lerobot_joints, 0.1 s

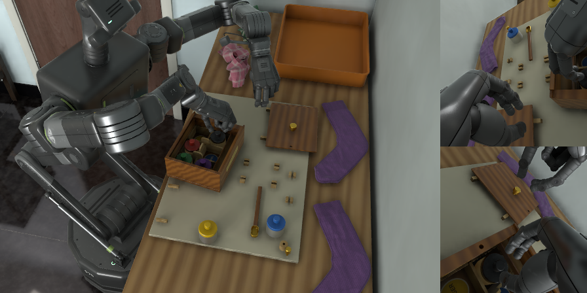R joints 131 2 -104 117 71 -57 86, 363 142 108, 1 0 -100, 76 65 1, 26, tips 15 27 124, 24 67 125, 6 67 125, -10 42 57, -22 40 53. L joints 86 75 -52 122 98 -75 2, 432 263 163, 0 0 -100, -71 70 0, 16, tips 15 -32 124, 24 -63 125, 6 -62 125, -10 -40 66, -21 -39 59. Torso joints 167. Camera 867 -646 1074, -35 56 -75, 85 53 0
{"right_j1.pos": 130.7, "right_j2.pos": 2.1, "right_j3.pos": -104.0, "right_j4.pos": 116.9, "right_j5.pos": 71.1, "right_j6.pos": -57.1, "right_j7.pos": 85.8, "right_grip.pos": 27, "right_thumb_x.pos": 15.1, "right_thumb_y.pos": 26.7, "right_thumb_z.pos": 124.2, "right_index_x.pos": 23.9, "right_index_y.pos": 67.3, "right_index_z.pos": 125.2, "right_middle_x.pos": 6.4, "right_middle_y.pos": 67.5, "right_middle_z.pos": 124.8, "right_ring_x.pos": -9.9, "right_ring_y.pos": 42.2, "right_ring_z.pos": 57.2, "right_little_x.pos": -21.6, "right_little_y.pos": 40.0, "right_little_z.pos": 52.6, "left_j1.pos": 86.1, "left_j2.pos": 75.3, "left_j3.pos": -52.3, "left_j4.pos": 121.8, "left_j5.pos": 98.1, "left_j6.pos": -74.8, "left_j7.pos": 2.1, "left_grip.pos": 16, "left_thumb_x.pos": 15.0, "left_thumb_y.pos": -31.6, "left_thumb_z.pos": 124.4, "left_index_x.pos": 23.8, "left_index_y.pos": -62.5, "left_index_z.pos": 125.2, "left_middle_x.pos": 6.2, "left_middle_y.pos": -62.3, "left_middle_z.pos": 125.5, "left_ring_x.pos": -9.9, "left_ring_y.pos": -40.2, "left_ring_z.pos": 65.8, "left_little_x.pos": -21.0, "left_little_y.pos": -39.0, "left_little_z.pos": 59.4, "t1.pos": 167.1}

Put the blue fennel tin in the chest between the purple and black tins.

{"right_j1.pos": 131.4, "right_j2.pos": 8.2, "right_j3.pos": -104.6, "right_j4.pos": 114.1, "right_j5.pos": 76.3, "right_j6.pos": -54.2, "right_j7.pos": 75.0, "right_grip.pos": 31, "right_thumb_x.pos": 15.1, "right_thumb_y.pos": 23.9, "right_thumb_z.pos": 124.2, "right_index_x.pos": 23.9, "right_index_y.pos": 68.0, "right_index_z.pos": 125.3, "right_middle_x.pos": 6.4, "right_middle_y.pos": 68.2, "right_middle_z.pos": 124.8, "right_ring_x.pos": -9.9, "right_ring_y.pos": 40.7, "right_ring_z.pos": 62.4, "right_little_x.pos": -20.9, "right_little_y.pos": 39.3, "right_little_z.pos": 56.0, "left_j1.pos": 86.1, "left_j2.pos": 75.2, "left_j3.pos": -52.4, "left_j4.pos": 121.7, "left_j5.pos": 97.9, "left_j6.pos": -74.8, "left_j7.pos": 2.1, "left_grip.pos": 17, "left_thumb_x.pos": 15.1, "left_thumb_y.pos": -32.1, "left_thumb_z.pos": 124.5, "left_index_x.pos": 23.8, "left_index_y.pos": -63.1, "left_index_z.pos": 125.2, "left_middle_x.pos": 6.3, "left_middle_y.pos": -62.4, "left_middle_z.pos": 125.4, "left_ring_x.pos": -10.0, "left_ring_y.pos": -40.2, "left_ring_z.pos": 65.1, "left_little_x.pos": -20.7, "left_little_y.pos": -39.0, "left_little_z.pos": 59.4, "t1.pos": 167.4}
